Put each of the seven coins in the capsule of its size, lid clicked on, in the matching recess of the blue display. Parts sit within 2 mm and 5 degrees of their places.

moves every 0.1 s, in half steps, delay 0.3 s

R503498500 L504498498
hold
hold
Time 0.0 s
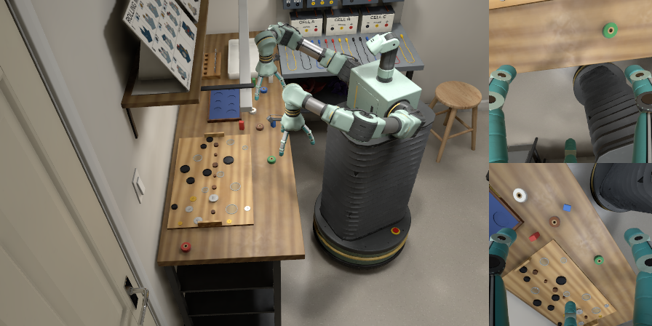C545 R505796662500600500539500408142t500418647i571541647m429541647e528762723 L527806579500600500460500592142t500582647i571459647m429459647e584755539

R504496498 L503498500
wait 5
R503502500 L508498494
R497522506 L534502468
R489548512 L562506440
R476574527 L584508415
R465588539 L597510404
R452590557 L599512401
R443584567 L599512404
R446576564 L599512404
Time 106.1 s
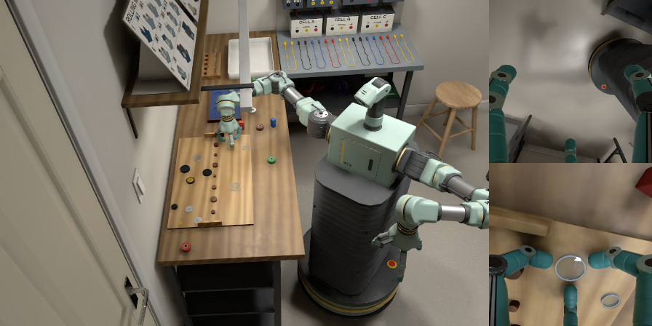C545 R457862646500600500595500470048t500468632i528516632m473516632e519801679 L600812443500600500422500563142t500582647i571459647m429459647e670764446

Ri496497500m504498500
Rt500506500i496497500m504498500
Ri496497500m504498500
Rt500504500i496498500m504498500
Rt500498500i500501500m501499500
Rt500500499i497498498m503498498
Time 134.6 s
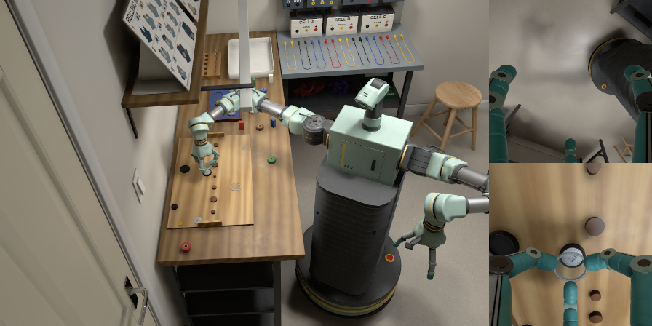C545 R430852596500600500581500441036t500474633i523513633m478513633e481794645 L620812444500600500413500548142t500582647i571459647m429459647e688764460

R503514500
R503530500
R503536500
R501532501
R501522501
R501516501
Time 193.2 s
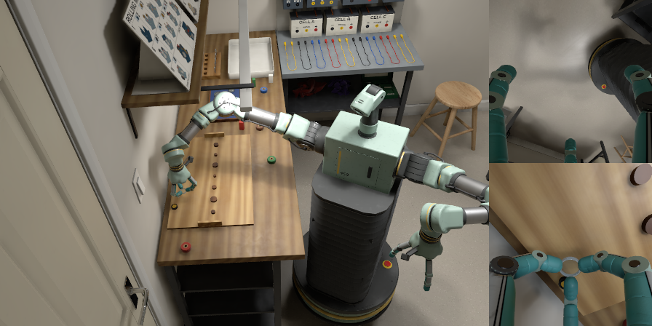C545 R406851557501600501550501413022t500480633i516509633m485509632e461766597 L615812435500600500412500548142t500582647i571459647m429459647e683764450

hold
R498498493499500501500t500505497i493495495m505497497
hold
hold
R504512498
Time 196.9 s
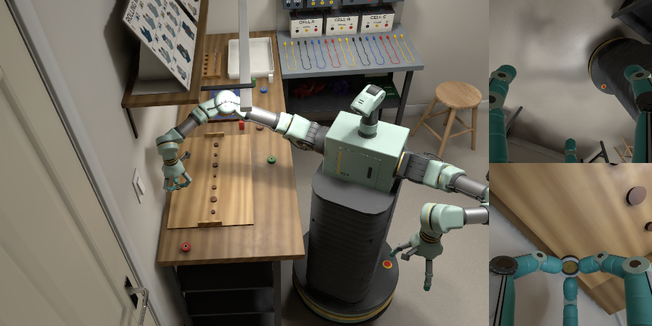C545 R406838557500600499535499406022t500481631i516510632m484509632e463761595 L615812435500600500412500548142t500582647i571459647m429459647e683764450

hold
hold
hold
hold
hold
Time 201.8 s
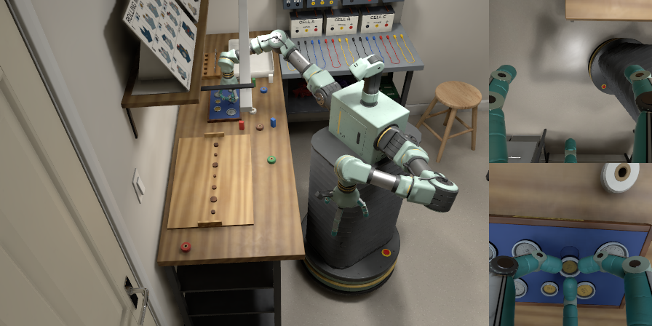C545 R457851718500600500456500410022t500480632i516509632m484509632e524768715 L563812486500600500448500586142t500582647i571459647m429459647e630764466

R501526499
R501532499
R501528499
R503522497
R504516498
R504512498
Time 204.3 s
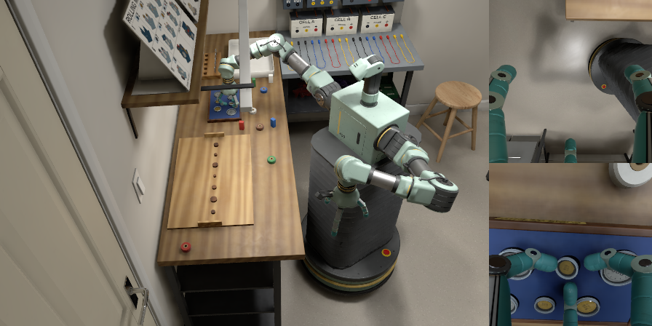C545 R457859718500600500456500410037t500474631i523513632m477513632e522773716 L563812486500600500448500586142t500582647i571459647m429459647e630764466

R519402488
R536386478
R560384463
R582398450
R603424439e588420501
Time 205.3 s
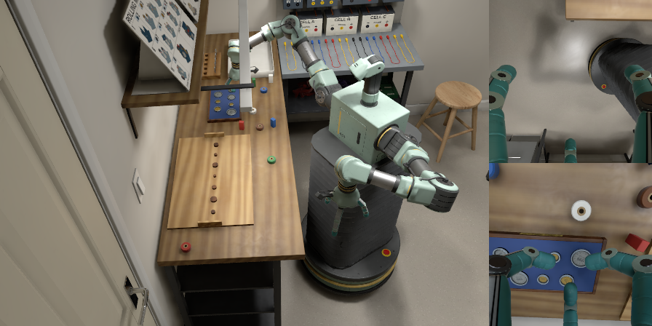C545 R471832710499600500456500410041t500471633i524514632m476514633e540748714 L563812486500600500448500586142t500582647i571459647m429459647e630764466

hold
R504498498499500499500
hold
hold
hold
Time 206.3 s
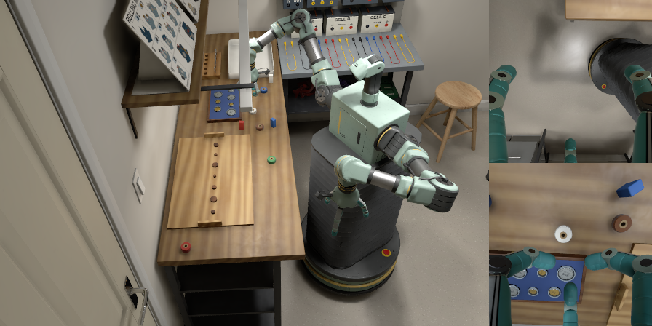C545 R485830701500600500456500410041t500471633i524514632m476514633e548743714 L563812486500600500448500586142t500582647i571459647m429459647e630764466

hold
hold
hold
hold
hold
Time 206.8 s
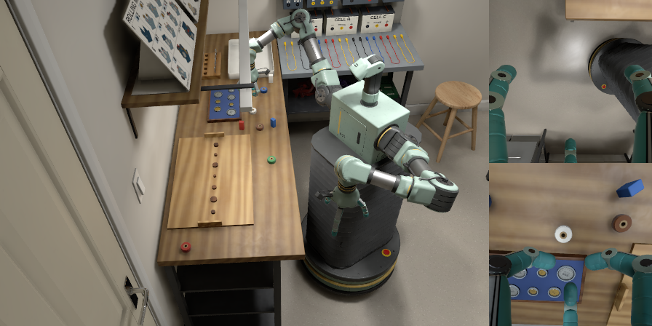C545 R485830701500600500456500410041t500471633i524514632m476514633e548743714 L563812486500600500448500586142t500582647i571459647m429459647e630764466

done
